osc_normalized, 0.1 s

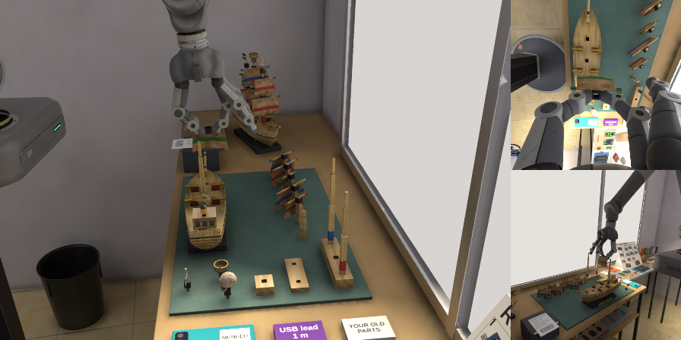R 454 182 287, 8 3 -100, 99 13 8, 10, tips 0 -17 175, 30 95 177, 0 16 177, -30 94 176. Base. Camera 598 -830 668, -4 90 -43, 100 3 -3

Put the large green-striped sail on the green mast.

[-0.030, -0.017, -0.003, -0.001, 0.001, -0.006, 1.00, 0.000, 0.000, 0.000, 0.000, 0.000, 0.000, 0.000, 0.000, 0.000, 0.000, 0.000, 0.000, 0.000, 0.000, 0.000]
